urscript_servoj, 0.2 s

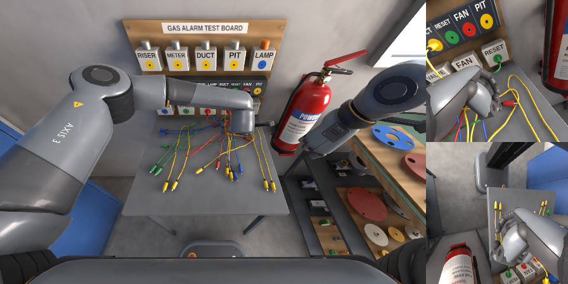R joints 80 121 -75 130 -68 68 69, 406 -308 955, 63 -29 -72, -44 63 -64, 7, tips 17 30 107, 25 63 109, 6 44 75, -13 40 67. L joints 97 23 -94 80 -124 55 -75, 583 -153 808, 10 -28 -96, -99 -9 -8, 0, tips 18 -41 107, 25 -55 108, 6 -44 74, -13 -40 66. Torso joints 530. Base. Head 0 50. Camera 128 0 1281, 65 0 -76, 0 -100 0
servoj([1.3969, 2.1068, -1.3165, 2.2759, -1.1917, 1.1914, 1.1998]) # right
rq_move(236) # right
set_thumb([0.017, 0.030, 0.107]) # right
set_index([0.025, 0.063, 0.109]) # right
set_middle([0.006, 0.044, 0.075]) # right
set_ring([-0.013, 0.040, 0.067]) # right
servoj([1.6905, 0.4074, -1.6451, 1.4006, -2.1701, 0.9627, -1.3066]) # left
rq_move(255) # left
set_thumb([0.018, -0.041, 0.107]) # left
set_index([0.025, -0.055, 0.108]) # left
set_middle([0.006, -0.044, 0.074]) # left
set_ring([-0.013, -0.040, 0.066]) # left
set_torso([0.530])
set_base([0.000, 0.000, 0.0000])
set_head([-0.0013, 0.8685])

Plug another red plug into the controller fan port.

set_thumb([0.017, 0.029, 0.108]) # right
set_middle([0.006, 0.044, 0.074]) # right
rq_move(254) # left
set_thumb([0.017, -0.035, 0.108]) # left
set_index([0.025, -0.058, 0.109]) # left
set_ring([-0.013, -0.041, 0.067]) # left
set_base([0.000, 0.000, 0.0003])
